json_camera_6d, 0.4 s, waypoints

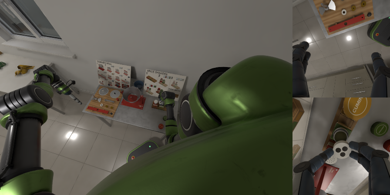R 150 44 980, -2 51 86, 29 83 -48, 31, tips 0 -24 145, 12 24 147, -12 24 146. L -563 -1 767, -2 48 88, 77 56 -29, 126, tips 0 75 145, 12 -74 147, -12 -74 147. Base. Camera 1802, 0 -51 -86
{"right": {"position": [0.150, 0.044, 0.980], "rotation": [0.957, -0.239, 0.164, 0.289, 0.828, -0.480], "gripper": 0.031, "thumb": [0.000, -0.024, 0.145], "index": [0.012, 0.024, 0.147], "middle": [-0.012, 0.024, 0.146]}, "left": {"position": [-0.563, -0.001, 0.767], "rotation": [0.632, -0.672, 0.387, 0.775, 0.563, -0.288], "gripper": 0.126, "thumb": [0.000, 0.075, 0.145], "index": [0.012, -0.074, 0.147], "middle": [-0.012, -0.074, 0.147]}, "base": [0.000, 0.000, 0.000]}

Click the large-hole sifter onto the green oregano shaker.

{"right": {"position": [0.174, 0.045, 0.993], "rotation": [0.952, -0.198, 0.234, 0.287, 0.840, -0.460], "gripper": 0.016, "thumb": [0.000, -0.005, 0.138], "index": [0.012, 0.006, 0.141], "middle": [-0.012, 0.007, 0.141]}, "left": {"position": [-0.563, -0.002, 0.767], "rotation": [0.632, -0.671, 0.388, 0.775, 0.562, -0.289], "gripper": 0.126, "thumb": [0.000, 0.075, 0.145], "index": [0.012, -0.074, 0.147], "middle": [-0.012, -0.074, 0.147]}, "base": [-0.001, 0.000, 0.000]}
